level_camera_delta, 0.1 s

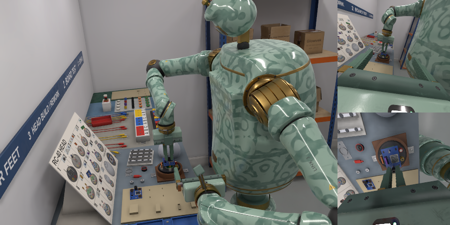R -42 624 1072, 0 100 1, 99 0 13, 11. L 48 510 790, -13 1 99, 99 0 13, 110. Base. Camera 718, -3 37 93, 100 7 0

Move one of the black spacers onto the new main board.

R500501501500500500497 L500500500500500500500
